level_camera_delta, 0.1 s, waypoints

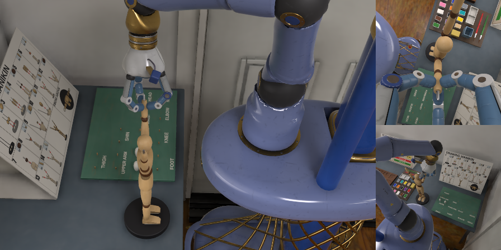R -62 796 751, 1 95 -32, -98 8 18, 9, tips 0 -13 132, 10 5 132, -11 6 132. Base. Camera 1160, 3 75 66, 100 -5 0

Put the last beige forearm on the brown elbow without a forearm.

R500500500500500500498t500500500i500500500m500500500 B500501500
